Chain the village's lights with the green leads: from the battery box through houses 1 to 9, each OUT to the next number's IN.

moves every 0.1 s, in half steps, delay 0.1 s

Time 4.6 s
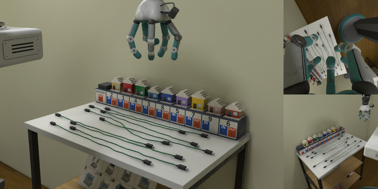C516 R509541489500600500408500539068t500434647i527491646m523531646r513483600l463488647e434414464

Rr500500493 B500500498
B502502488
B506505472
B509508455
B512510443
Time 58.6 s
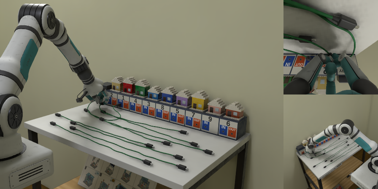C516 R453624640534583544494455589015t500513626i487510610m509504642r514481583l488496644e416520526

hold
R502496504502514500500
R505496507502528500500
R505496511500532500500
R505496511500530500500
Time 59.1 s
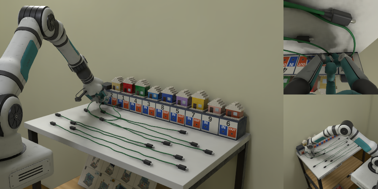C516 R454624642541583539508455589015t500513626i487510610m509504642r514481583l488496644e414523529

R505496509500518500500
R507496507
R511498507
R511498509
R509498509
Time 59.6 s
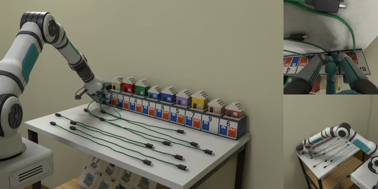C516 R456624645544583535515455588016t500513627i487510610m510502642r514481583l489495644e415527532

R509498511
R509498511
R511500509
R509500509
hold
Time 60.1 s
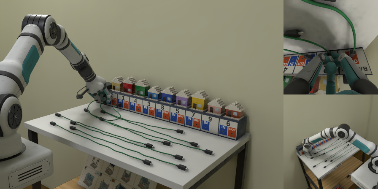C516 R457624647544583535515455588017t500513627i487510610m512498640r514481583l491490643e415529533

R504500502
R502500496
hold
hold
R502500500
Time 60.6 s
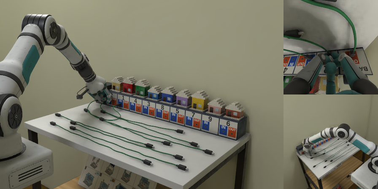C516 R457624646544583535515455588017t500513626i487510610m511499640r514481583l491492643e415529533

hold
Rm498503500l502503496
Rt500514474m506508500l490496500
hold
Rm507508500l490496499
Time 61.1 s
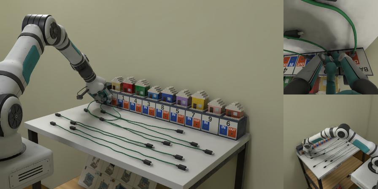C516 R458624647544583535515455588019t500513626i487510610m515505640r514481583l484490642e415529533

R500496498500500502500t500515476i493497484m504510504l494500501
Rm498508505l499503503
Rm494504504l504505503
R500498496m490502502l504504502
Rt500515474m485501501l502503501
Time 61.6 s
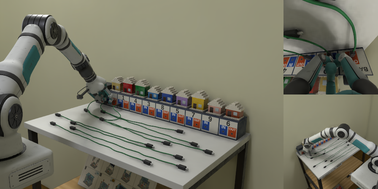C516 R457624647543583535516455588022t500513627i487510610m516513645r514481583l481492645e415529533

Rm484502500
Rm488504501
Rt500514476m495506501
Rm502509502
R504496498500500500500m508509501
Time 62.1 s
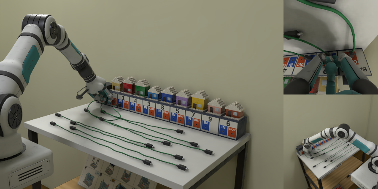C516 R457624646543583535515455588018t500514626i487510610m505512646r514481583l482494646e415529533

R501496492500488500500m510506500
R498498486498476502500t500514474m512505499
R498500480498470502500m510503500
R498500480498470502500m500499501
R493500479498482502500t500515476m494498502
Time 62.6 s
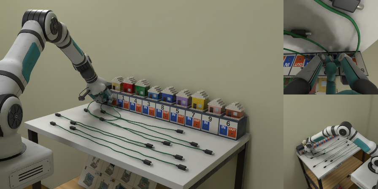C516 R457625644536584541500456590026t500513626i487510610m519518645r514481583l482494646e417525530

R488500481m493497501l501500501
R490500487
hold
R500498496t500514474m499499500
R500498498500498500500m499500500
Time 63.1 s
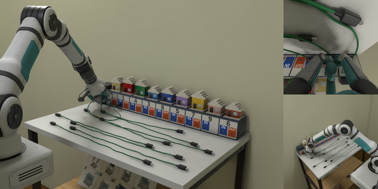C516 R455625641533585542496457590022t500514626i487510610m512515647r515481583l483494647e417522527

hold
R500498498500500500500t500515476
hold
hold
Rm494492499l510504499
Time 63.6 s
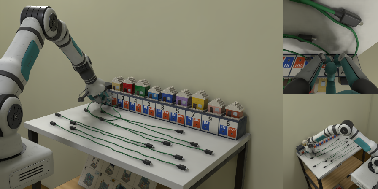C516 R455625641533585542496457590021t500514627i487510610m511515647r514481583l483494647e417522527

Rt500514474m492489497l513505497
Rm492488496l513505496
Rm493490495l511504495
Rt500514476m489488492l515505491
Rm486487489l520507486
Rm484486486l520508485
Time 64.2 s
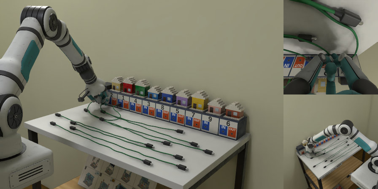C516 R455625641533585542496457590014t500513626i487510610m506504646r514481583l492496646e417522527

R502496496m482487485l519509485
Rt500514474m480488484l519510485
Rm479489484l519511485
hold
hold
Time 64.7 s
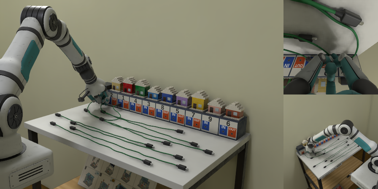C516 R455625641532585542496457590014t500513626i487510610m505505646r514481583l492497646e417522527

hold
hold
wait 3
R500496504
R499494508
R503492512
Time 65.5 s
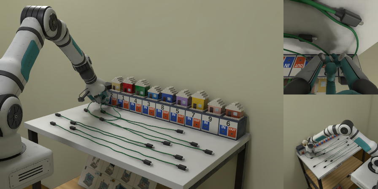C516 R455625641532585542496457590013t500513626i487510610m505504645r514481583l492497646e417522527

R508494513t500515476m493497496l509506493
R514494514t500515475m491498495l511510491
R516494516m488500495l512516488
R516494518t500515473m483504495l512520487
R516494518m483504496l513520486
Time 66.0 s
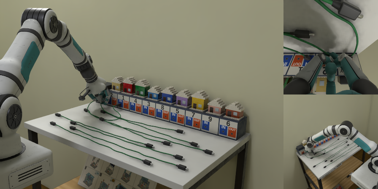C516 R455624643532585541496458591014t500514626i487510610m508498642r515481583l498491643e417524529

R516490518t500514476m483505498l512520488
R514490516
R507492511
R502494504
R500496498
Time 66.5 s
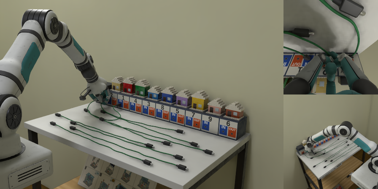C516 R456624644532585541496458591016t500514626i487510610m508495641r515481583l502491641e418525529

R498494496t500514474m491507501l496507502
R498494500m493505500l497505501
Rt500514476l498505500
Rm489506498l496510499
Rm486508497l495514499
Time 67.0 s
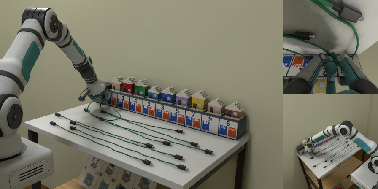C516 R455625643532585541496457590014t500514626i487510610m507499643r515481583l499494643e417523528

R502492502m498513502l488504503
Rt500514474m502512501l489501501
Rm504510501l489498501
Rm506510501l490497501
Rt500515476m510511504l487495503
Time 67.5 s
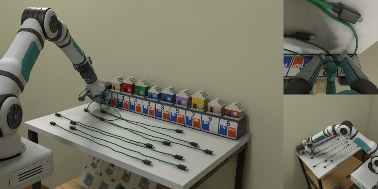C516 R455624643532585542496457590017t500513626i487510610m509508642r515481583l490493642e417523528

Rm513510505l485492505
Ri493497484m504503504l494498504
Rm496499501l501503502
Rt500514474m493498500l505506500
Rm494499500
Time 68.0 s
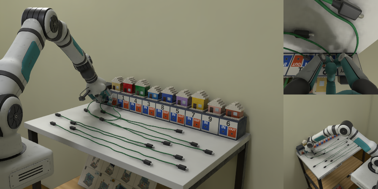C516 R455624643533585542496457590025t500514627i487510610m517516647r515481583l479489647e417523528

Rl502503500
Rt500514476
hold
hold
R499498492
R499498488t500514474
